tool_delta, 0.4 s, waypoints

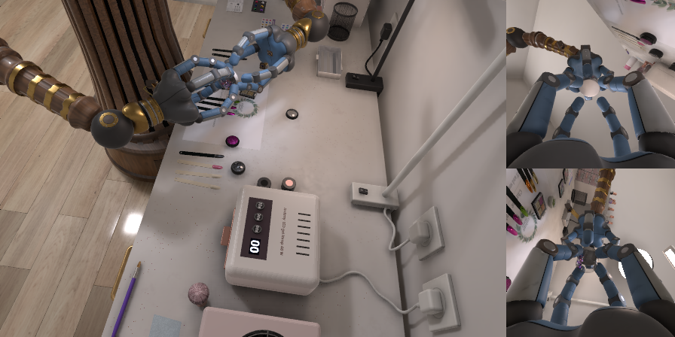R -32 534 602, 80 0 61, 30 -86 -40, 36, tips 0 -33 178, 25 0 178, 0 22 177, -31 1 178. L 0 538 628, -73 4 -68, 22 96 -17, 46, tips 0 33 179, 33 0 178, 0 -33 178, -32 0 179. Camera 1442, 6 84 54, 100 -7 0

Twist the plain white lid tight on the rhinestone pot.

R500500500500500500486t500503499i496500498m500498499r505500498 L502498503497496500501t500500500i501500500m500499500r500500500
